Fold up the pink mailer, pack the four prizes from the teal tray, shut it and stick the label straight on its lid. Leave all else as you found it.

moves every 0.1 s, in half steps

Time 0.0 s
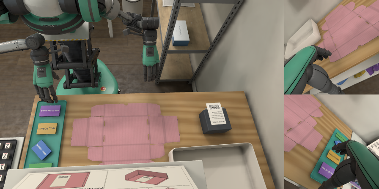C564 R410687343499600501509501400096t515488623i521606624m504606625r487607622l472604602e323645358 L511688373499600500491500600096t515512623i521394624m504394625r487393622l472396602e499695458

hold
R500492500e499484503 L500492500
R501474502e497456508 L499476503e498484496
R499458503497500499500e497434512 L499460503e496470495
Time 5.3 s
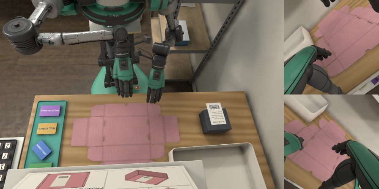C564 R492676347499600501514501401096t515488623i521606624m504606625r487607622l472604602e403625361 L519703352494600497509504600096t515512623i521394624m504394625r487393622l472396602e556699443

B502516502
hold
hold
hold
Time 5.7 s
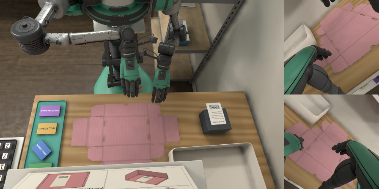C564 R496676347499600501515501401096t515488623i521606624m504606625r487607622l472604602e407625361 L523703353495600497509504600096t515512623i521394624m504394625r487393622l472396602e560699444

hold
hold
hold
hold
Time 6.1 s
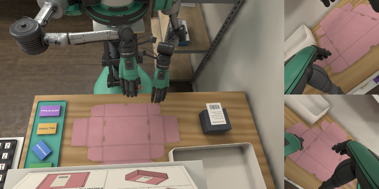C564 R496676347499600501515501401096t515488623i521606624m504606625r487607622l472604602e407625361 L523703353495600497509504600096t515512623i521394624m504394625r487393622l472396602e560699444

hold
hold
Lt505497501i500497499m500499500
Lt534476501i501487494m500492499r500497499
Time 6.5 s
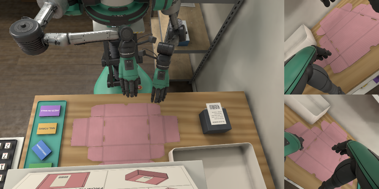C564 R496676347499600501515501401096t515488623i521606624m504606625r487607622l472604602e407625361 L523703353495600497509504600096t516511623i521394624m504394625r487393622l472396602e560699444

Lt557446489i503478488m500478495r499488496l498496497
Lt553420469i505468477m500465486r497476488l494493495
Lt515412454i504475479m500468484r496473484l491487489
Lt485433461i503485486m501480486r497481487l490484486
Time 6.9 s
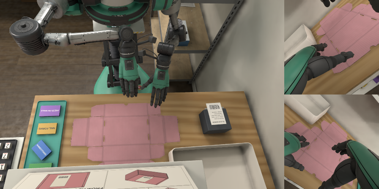C564 R496676347499600501515501401096t515488623i521606624m504606625r487607622l472604602e407625361 L523703353495600497509504600057t580433597i525363604m504359613r485370611l467391599e560699444

Lm501490491r498488490l494489489
Lt487488493i501497496m500493493r499491491
Lt493496499i500497496m500495495l499497496
Rt505503501i500503499 Ll498495494
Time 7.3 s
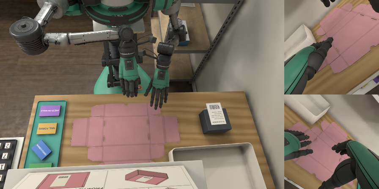C564 R496676347499600501515501401096t515488623i521606624m504606625r487607622l472604602e407625361 L523703353495600497509504600029t558397575i526360601m504347603r483356598l462382591e560699444

Rt534524502i501513494m500508499r500503499
Rt557554489i503522488m500522494r499512496l498504497
Rt553580469i505532477m500535486r497525488l494507495 Lt501500500
Rt515588454i504526479m500532484r496528484l491513489 Ll501500500
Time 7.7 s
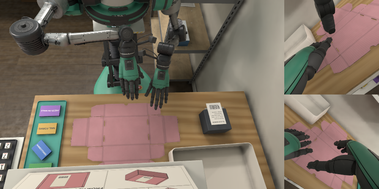C564 R496676347499600501515501401076t572536614i524627613m504628620r486620617l470606601e407625361 L523703353495600497509504600028t556396575i526360601m504347602r483355597l460378587e560699444

Rt485567461i503515486m501521486r497519486l490516486 Ll501500500
Rm501512489r498510491l494511489
Rt487512493i501503496m500507493r499507493 Lt498499500l499500500
Rt493504499i500502497r499506493l499503496 Ll499500500
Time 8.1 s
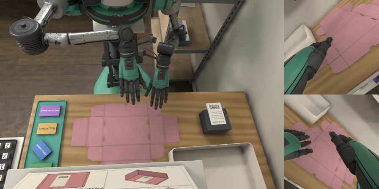C564 R496676347499600501515501401030t559602575i527642599m505652603r483641602l462618591e407625361 L523703353495600497509504600028t557397575i526360601m504347602r483355597l461380589e560699444

Ri500501498l498505494
R501500502504500498500 Lt501500500l500499499
R505502506508502494500
R507506510513502489500t501500499
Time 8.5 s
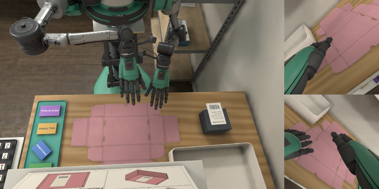C564 R496676348501600503514503401030t556604575i527643597m504653602r483644597l460622587e407626361 L523703353495600497509504600028t557397574i526360601m504347602r483355597l461379588e560699444

R511506514517502485500r500500501l500499500e487508502 Lt499500500l500499499
R515506517522504481500t499500500e486504502 Lt498499500
R519504522527508478500t499500500e486508502
R521500525533510473500l500503496e478514504 Lt500499500l500500499
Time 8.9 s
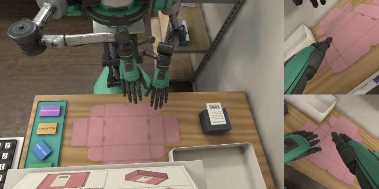C564 R500678352515597519512517402030t555604574i527643597m504653602r483644598l461619590e404628362 L523703353495600497509504600028t556396574i526360601m504347602r483355597l460378587e560699444

R525494528539510466500e472516507 Lt500500499
R529486528544514461500r500500499e472520507 Lt501500500
R531474527549518459500l499503496e475522508 Ll500501500
R532464525552520455500e469524510 Ll499497496
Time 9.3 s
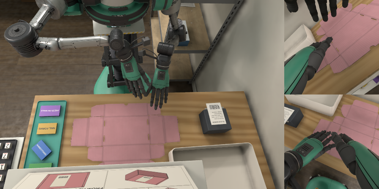C564 R508674359543578545511545411030t556604574i527643597m504653602r483644598l461620589e399632363 L523703353495600497509504600028t557396574i526360601m504347602r483355597l461381590e560699444

R529452519557522453500r500501500e466526512 Lt499500500
R528440516561524451500e467530514
R523434511563522452500e469534515 Lt499500500
R517432507563520452500e470536517
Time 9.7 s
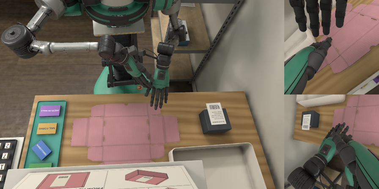C564 R515660364573533560519574436030t556604574i527643597m504653602r482645597l461620588e392638366 L523703353495600497509504600028t556396574i526360601m504347602r483355597l461380589e560699444

R510436502564516454500e473542517
R504436498562512454500e477546518
R497438490561512455500e481548520
R490442478563514456500e480552523
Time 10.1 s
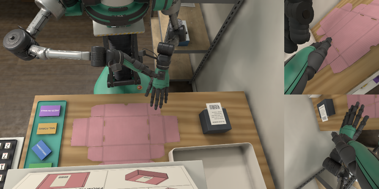C564 R517644363582479554541586471030t556604574i527643597m504653602r482645598l461620588e387647370 L523703353495600497509504600028t555396574i526360601m504347602r483355597l461380588e560699444

R479446461563518456500e482552527
R470456441564522458500e481552529
R461464423565526460500e481550534
R453480412566530462500e482550536
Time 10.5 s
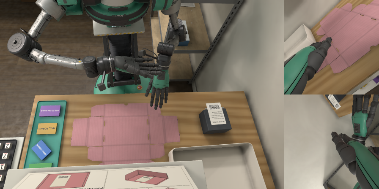C564 R511632350574436519565576502030t556604574i527643597m504653602r482645598l461621588e383657376 L523703353495600497509504600028t555396574i526360601m504347602r483355597l461379588e560699444

R446494406566534466500e480544536
R441508406564536471500e480540536
R441520411562538477500e482536536
R444536420560538482500e483530535
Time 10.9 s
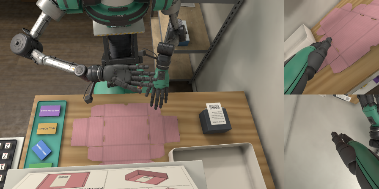C564 R498633327556425466582555514030t556604574i527643597m504653602r482645598l461621588e378665383 L523703353495600497509504600028t555396574i526359601m504347602r483355597l460379588e560699444

R447552437559534489500
R452570452561528497500
R458586467564522505500e484520532
R464598484569514509500e486520531
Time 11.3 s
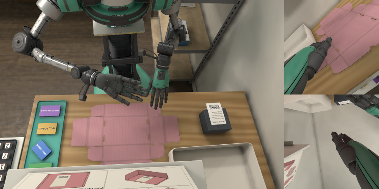C564 R486648314542449425587546518030t556604574i527643597m504653602r482645598l461621588e375670391 L523703353495600497509504600028t555396574i526359601m504347602r483355597l460379588e560699444

R470618501582510509500e491524533
R470622506598514500500e503528530
R469604500598524491500e514530520
R466578490585532483500e520530508
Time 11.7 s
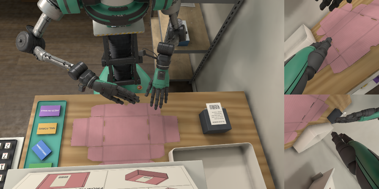C564 R479675313533508406590529534030t556604574i527643597m504653602r483645598l460621588e375676397 L523703353495600497509504600028t555396574i526359601m504347602r483355597l460379588e560698444

R466560485573540480500e521526503
R466550485566544481500e523524502
R463544489563546479500e524522504
R463542493558548478500e520520506
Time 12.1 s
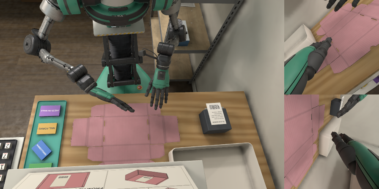C564 R471688311509553415599502512030t556604574i527643597m504653602r483645598l460621588e379681397 L523703352495600497509504600028t555396574i526359601m504347602r483355597l460379588e560699444

R462540496554550478500e520520506
R464538499551552477500e520520506
R465536501549552477500e518518505
R468532502545552478500e518516505
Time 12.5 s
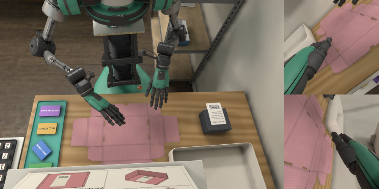C564 R462698311493581442595488471030t556604574i527643597m504653602r483645598l460621588e384685399 L523703353495600497509504600028t555396574i526359600m504347602r483355597l460379588e560699444

R470530506541552480500e519516507
R470526508535552481500e517514507
R472524507533550482500l500499500e516512506
R475522508532546483500e515512504 Ll500501500
